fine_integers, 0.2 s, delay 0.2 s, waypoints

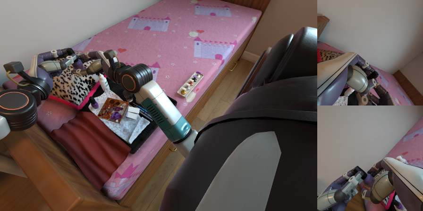R 571 -216 290, 70 69 -17, 69 -72 -3, 46, tips 15 19 122, 24 80 123, 6 81 123, -8 29 73, -18 31 65. L 580 -210 329, -1 -99 -14, -100 1 1, 14, tips 16 -32 122, 25 -60 122, 7 -61 122, -8 -29 64, -17 -31 56. Camera 117 -58 615, 36 -47 -81, -79 -61 0
57138,-21553,28972,-19385,-7522,-16099,4583,1535,1937,12189,2351,7987,12313,618,8051,12277,-845,2941,7350,-1761,3125,6468,58017,-21012,32926,13046,-13112,11294,1359,1634,-3234,12184,2510,-6044,12249,714,-6144,12212,-775,-2902,6389,-1680,-3140,5612

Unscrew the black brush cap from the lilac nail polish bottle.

57097,-21556,28958,-19380,-7548,-16083,4319,1572,1807,12201,2348,7684,12312,618,7824,12276,-841,3035,7631,-1759,3223,6655,58018,-21003,32929,13062,-13102,11309,7,2340,-7653,9375,1868,-3394,11157,487,-3790,10938,-799,-2930,6232,-1624,-3137,5689
